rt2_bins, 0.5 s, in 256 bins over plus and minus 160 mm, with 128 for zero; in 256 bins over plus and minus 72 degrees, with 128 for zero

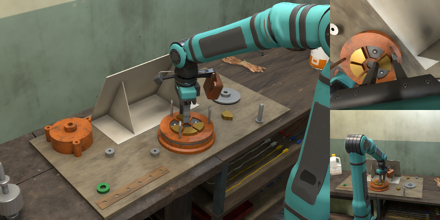R 532 -18 70, 0 0 -100, 86 -51 0, 40. Camera -311 791 841, 64 -55 -54, -65 -76 0

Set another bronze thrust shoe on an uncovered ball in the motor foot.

0 123 116 170 127 129 121 143
